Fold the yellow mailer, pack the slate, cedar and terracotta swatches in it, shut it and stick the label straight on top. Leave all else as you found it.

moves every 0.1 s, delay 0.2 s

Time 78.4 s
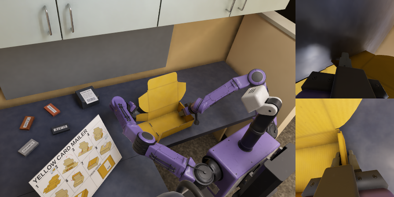C545 R589793517473585545587501550026e672699507 L520791506565570530557430542000e522737416

R500497502
hold
hold
hold
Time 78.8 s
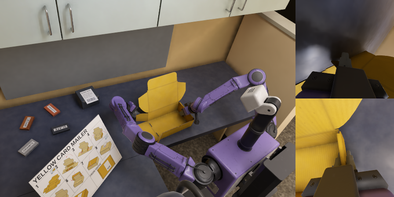C545 R590793517474586544587500550013e672699507 L520792506565570529557430543000e522737416

hold
hold
R500500500500500500500
R500500500500500500490
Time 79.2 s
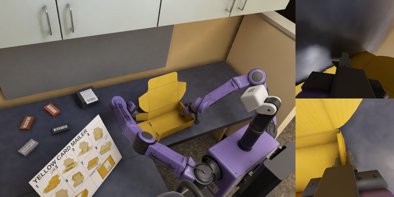C545 R590792517474585546587500550013e672698506 L520791506565570529557430543000e522737416

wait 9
R501500499
hold
hold
hold
hold
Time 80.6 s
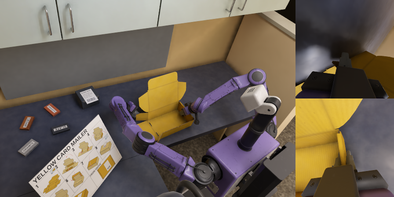C545 R590792517474585546587500550013e672698506 L520792506565570529557430543000e522737416

R501500500500500500504
hold
R500501500501500500500
R500503500e499503502
R500505501502500501500
